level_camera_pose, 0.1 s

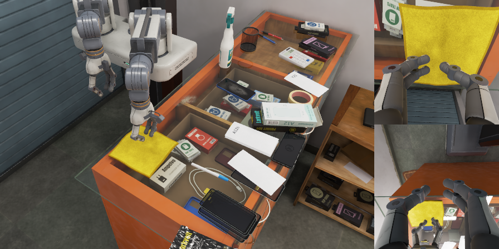R -295 696 883, 1 100 -1, 53 0 85, 23, tips 0 -21 145, 12 20 147, -12 20 147. L -139 779 731, 0 100 0, -54 0 -84, 17, tips 0 14 139, 12 -20 143, -12 -20 143. Camera 825, 1 70 71, 100 -1 0
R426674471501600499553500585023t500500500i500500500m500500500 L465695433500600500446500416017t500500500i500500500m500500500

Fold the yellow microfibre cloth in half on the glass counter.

R429675469501600499553500585024 L472691433500600500446500416036t500511506i500495503m500495503
